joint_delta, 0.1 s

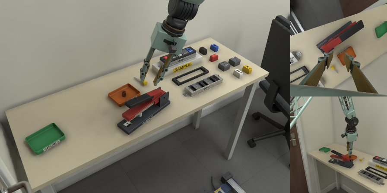R joints -20 49 101 42 20 11, 836 370 140, 17 30 -94, 47 81 34, 50. Torso joints 218. Base. Camera 68 878 842, 64 -40 -66, -53 -84 0

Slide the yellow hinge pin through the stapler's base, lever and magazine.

R474504541375341517500 B500500500
